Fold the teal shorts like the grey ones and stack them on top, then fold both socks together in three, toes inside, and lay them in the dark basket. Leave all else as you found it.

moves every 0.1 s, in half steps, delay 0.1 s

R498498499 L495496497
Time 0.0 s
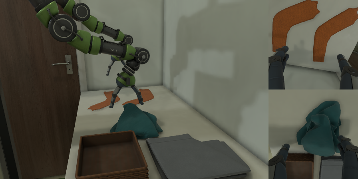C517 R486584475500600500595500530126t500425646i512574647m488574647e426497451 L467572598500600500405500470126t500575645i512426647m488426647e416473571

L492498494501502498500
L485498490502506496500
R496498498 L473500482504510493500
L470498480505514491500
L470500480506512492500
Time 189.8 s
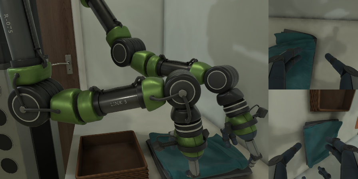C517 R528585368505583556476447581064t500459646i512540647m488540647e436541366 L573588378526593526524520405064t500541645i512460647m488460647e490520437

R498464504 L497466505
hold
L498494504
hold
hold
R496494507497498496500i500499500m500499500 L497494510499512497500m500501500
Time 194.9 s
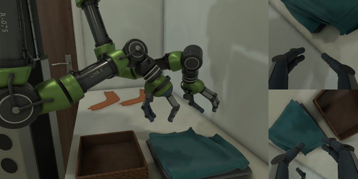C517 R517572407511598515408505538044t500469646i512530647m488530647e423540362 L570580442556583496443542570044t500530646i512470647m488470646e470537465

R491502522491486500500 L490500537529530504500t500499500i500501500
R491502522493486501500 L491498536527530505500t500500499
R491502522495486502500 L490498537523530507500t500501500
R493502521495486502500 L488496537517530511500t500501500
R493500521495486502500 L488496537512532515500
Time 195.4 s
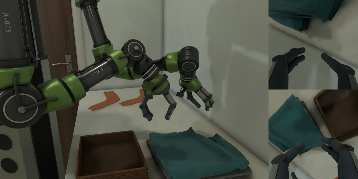C517 R516573411509599510404506528043t500469646i512530647m488529647e425541363 L568580450552585500460524589043t500530645i512470647m488470646e467538467

R492500520496486503500 L490496537511534519500
R492502520496486503500 L491496536511534519500
R492502520496488503500 L491496536511534519500
R493502519496488503500 L489496535509534518500
R491502518496488503500 L489494535509532518500
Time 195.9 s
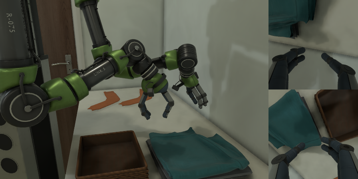C517 R514573416507600507402505517043t500469646i512530647m488529647e427541364 L566579458540592496482512598043t500531645i512470647m488470646e465538469

R491502518496486503500 L489494535509532518500
R493500519496486503500 L489492535511534519500
R493500519496486503500 L491492536511534519500
R493502519496488503500 L492492534509534518500
R491502518496488503500 L490492533509532518500
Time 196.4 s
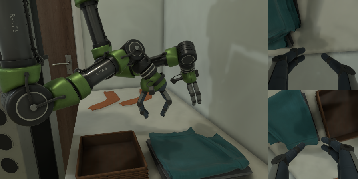C517 R513574420504600505400503507043t500469646i512530647m488529647e429541365 L563578466524597495507504600043t500531645i512470647m488470646e466538471

R492502516496488503500 L490492533509534518500
R492500516496486503500 L490490533511534519500
R494502517496486503500 L490490533511534519500
R494502517495488502500 L490492533511534519500
R493502514495488502500 L491492531509532518500
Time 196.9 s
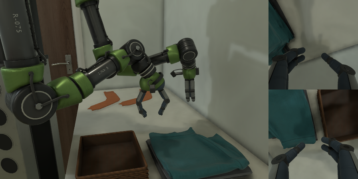C517 R512574424502600502400502498043t500469646i512530647m488529647e431541367 L561577473510599497530500595043t500531645i512470647m488470646e467538472

R495500511 L493494521505522512500
hold
hold
hold
hold
hold
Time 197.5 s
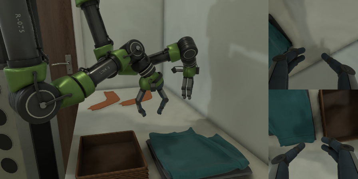C517 R511575426500600500400500491043t500469646i512530647m488529647e432541368 L560576478500600500546500589043t500531645i512470647m488470646e468538473

L496498498
R497500496 L497498496
hold
hold
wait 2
B499505505
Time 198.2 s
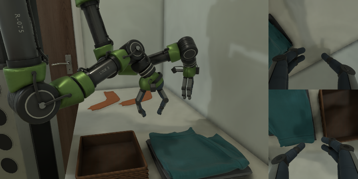C517 R511575426500600500400500491043t500469646i512530647m488529647e432541368 L560576477500600500546500589043t500531645i512470647m488470646e468538473

R497498501 B498515515
B496527526
B494537535
B492545543
B491552551
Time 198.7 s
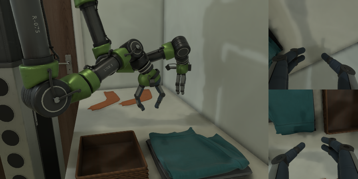C517 R510575446500600500401500483043t500469646i512530647m488529647e435541379 L555576501500600501539499592043t500531645i512470647m488470646e464538486

L495498502500500500500 B490558557
L496498498 B488561560
B488562561
B488562561
B489560559
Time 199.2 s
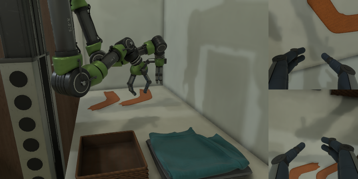C517 R500575497500600500407500463043t500469646i512530647m488529647e441541414 L532576561500600500518500598043t500531645i512470647m488470646e447538525

B489556555
B491550550
B492543542
B494534533
B496523523
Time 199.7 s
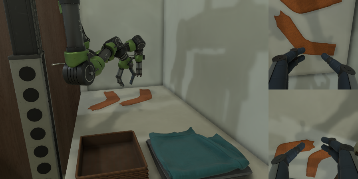C517 R482575539501600500416500446043t500469646i512530647m488529647e440541447 L502576607500600500500500600043t500531645i512470647m488470646e424538558

B499512513
hold
hold
hold
hold
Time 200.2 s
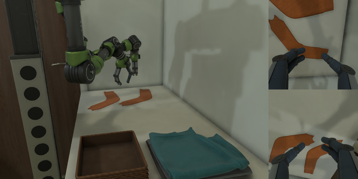C517 R479575544500600500417500444043t500469646i512530647m488529647e439541455 L497576613500600501496499600043t500531645i512471647m488470646e418538564

hold
R498506508 L503504508
R501514512 L514510512
R502522517 L523516516
R503526520 L527520518
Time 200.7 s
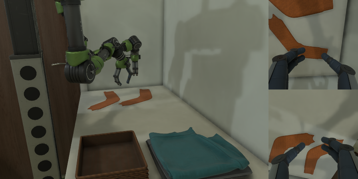C517 R479576546501600500417500443043t500469646i512530647m488529647e439541456 L498577615500600500496500600043t500531645i512471647m488470646e419538565

R503532524 L528526524
R501538528500498500500 L533532528
R501544532 L534540531
R503550533 L537546533
R504556531 L537552533
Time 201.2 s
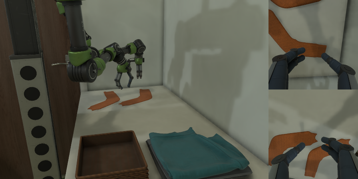C517 R480583552500600500418500443043t500469646i512530647m488529647e440541460 L504583620500600500496500600043t500531645i512471647m488470646e426535568

R504560531 L535556532
R501562528 L531558527
R502560523 L527558523499500497500
R502556519 L520556517
R499550515500498500500 L517552515
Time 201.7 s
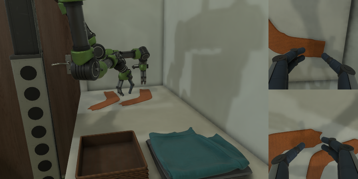C517 R481598559500600499418500443043t500469646i512530647m488529647e442540466 L513598628500600500496500600043t500531645i512471647m488470646e435531573

R498544513 L512546511
R500538509 L510540507
R500534504 L508534506
R501526503 L505528503
R499516502 L502516501
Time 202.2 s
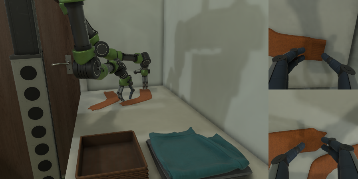C517 R481608562500600499419500442043t500469646i512530647m488529647e443539469 L515608630500600500496500600043t500531645i512471647m488470646e440528577

hold
hold
hold
L499498497
hold
R502502496502500501500 L502502496501498503500
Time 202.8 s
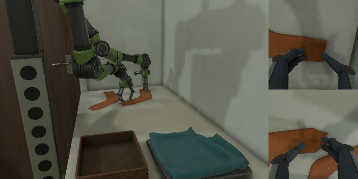C517 R481609562500600499419500442043t500469646i512530647m488529647e443539470 L516609631501600500496500600043t500531645i512471647m488470646e442527577

R504506493 L503504495
R504510493502502501500 L503506495
R501510494 L502508496
R499510497 L501510498
R498508499 L499510497
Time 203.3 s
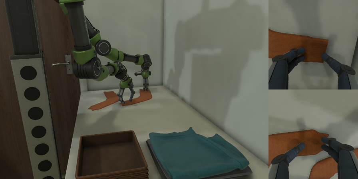C517 R482611561500600500418500443043t500469646i512530647m488529647e443539470 L516611630499600500495500600043t500531645i512471647m488470646e444526578

R498510499 L499508497
R498510499 L499508497
R499510497 L498508499
R499510497 L498508499
R499510497 L498510499
